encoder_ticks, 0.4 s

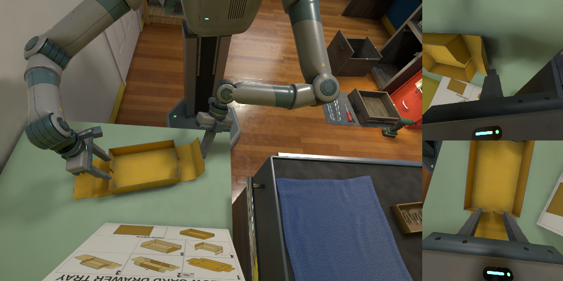R joints 27 60 -23 95 -104 95 -73, 531 -485 852, 1 21 -98, 100 1 1, 61. L joints 62 10 -95 112 -153 78 -67, 529 -140 837, 49 -34 -80, -2 92 -40, 0. Torso joints 739. Base. Camera 872 -250 1583, -47 18 -87, 20 97 9
2354,2734,1784,3133,865,3125,1214,61,2753,2165,972,3322,302,2937,1283,0,739,0,0,2048

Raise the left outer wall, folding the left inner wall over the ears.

2349,2727,1776,3124,855,3120,1210,63,2753,2147,1003,3319,296,2906,1301,19,738,0,0,2048
